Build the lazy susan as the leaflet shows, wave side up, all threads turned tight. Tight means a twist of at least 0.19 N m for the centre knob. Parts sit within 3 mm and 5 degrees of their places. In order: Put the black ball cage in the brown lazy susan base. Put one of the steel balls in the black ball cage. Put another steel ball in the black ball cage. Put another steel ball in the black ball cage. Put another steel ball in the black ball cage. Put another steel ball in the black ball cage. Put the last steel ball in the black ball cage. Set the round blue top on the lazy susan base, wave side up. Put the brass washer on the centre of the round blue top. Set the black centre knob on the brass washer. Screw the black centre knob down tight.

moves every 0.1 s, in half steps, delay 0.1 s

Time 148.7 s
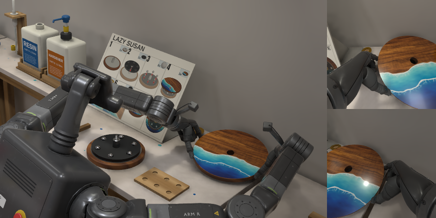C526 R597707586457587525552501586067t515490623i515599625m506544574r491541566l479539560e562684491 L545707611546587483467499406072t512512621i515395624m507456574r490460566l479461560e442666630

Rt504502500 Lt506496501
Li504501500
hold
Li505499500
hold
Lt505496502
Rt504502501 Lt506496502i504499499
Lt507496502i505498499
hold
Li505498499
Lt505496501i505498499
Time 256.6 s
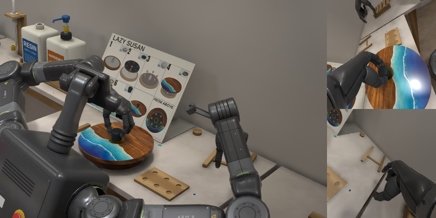C526 R559682558500600501547500588047t515504623i515589624m506543574r490540566l478539560e560666465 L477692605500600500413500550031t515476624i524429625m505430625r490458556l478459551e386668638

L501500499500608500500
L501498499500606500500
L501498499500598500500e588508507
L500500497501588499500
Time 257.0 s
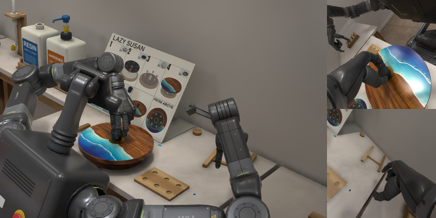C526 R559683558500600501547500588047t515504623i515589624m506543574r490540566l478539560e560666465 L477692605500600499462501593031t516476624i524429626m505430625r490457556l478458551e398670640

L500498497503574500500e568490496
L500498497503562500500
L499498499503550500500
L499498499501540501500e540494494
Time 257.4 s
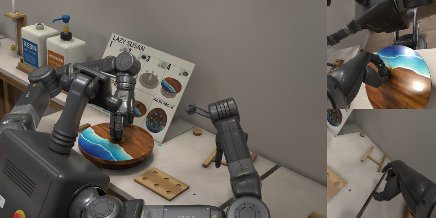C526 R559682558500600501547500588047t515504623i515589624m506543574r490540566l478539560e560666465 L477692605501600499511501599031t517476624i524429626m505430625r490457556l478458551e411669640

L499498499501526501500t498476492m501511496
hold
Lt495476492
hold
